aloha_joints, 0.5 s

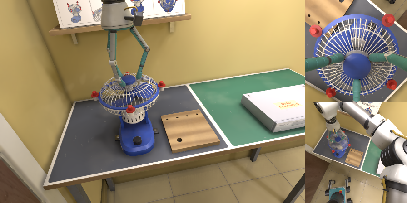R joints 86 34 -87 72 -94 89 149, 620 -142 219, -1 0 -100, 35 94 0, 53, tips 0 -32 199, 29 18 199, -28 18 199. Torso joints 419. Base. Camera 182 62 454, 69 -45 -57, -59 -80 -8
[1.499, 0.586, -1.525, 1.260, -1.634, 1.551, 2.602, 0.31, 0.000, -0.032, 0.199, 0.029, 0.018, 0.199, -0.028, 0.018, 0.199, 0.419, 0.000, 0.000, 0.000]

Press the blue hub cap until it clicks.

[1.516, 0.586, -1.518, 1.262, -1.625, 1.570, 2.604, 0.31, 0.000, -0.033, 0.199, 0.030, 0.017, 0.199, -0.030, 0.017, 0.199, 0.419, 0.000, 0.000, 0.000]
